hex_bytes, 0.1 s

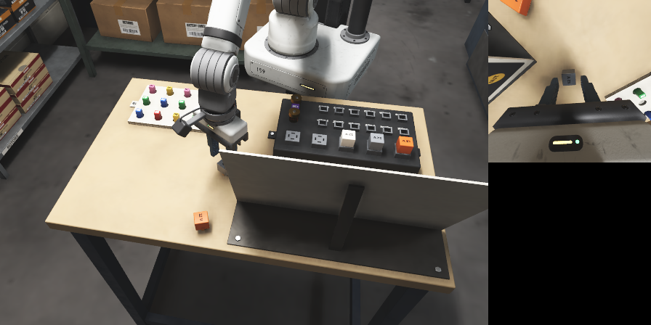R -56 619 547, 0 100 0, -73 0 68, 42. Base. Camera 679, -1 76 65, 100 2 0

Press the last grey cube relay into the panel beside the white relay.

8008008008008008009F3800800800
